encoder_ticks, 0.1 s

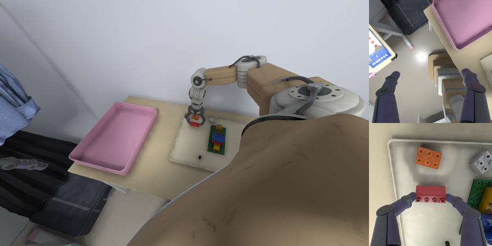R joints 68 56 -90 79 -68 -9 -100, 374 -447 785, 0 0 -100, -86 -52 0, 57, tips 0 -37 146, 0 37 146. L joints 125 21 -108 94 -83 31 -109, 400 194 1090, 0 0 -100, 0 -100 0, 126, tips 0 75 146, 0 -74 147. Torso joints 527. Base. Head -45 51. Camera 75 -55 1391, 44 -44 -78, -71 -71 0
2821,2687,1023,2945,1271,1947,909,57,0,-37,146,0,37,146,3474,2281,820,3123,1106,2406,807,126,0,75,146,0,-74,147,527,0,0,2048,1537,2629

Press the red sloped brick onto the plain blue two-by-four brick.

2832,2809,1018,3141,1252,1927,986,42,0,-5,136,0,-9,128,3473,2282,820,3125,1107,2405,808,126,0,75,146,0,-74,147,528,0,0,2048,1537,2629
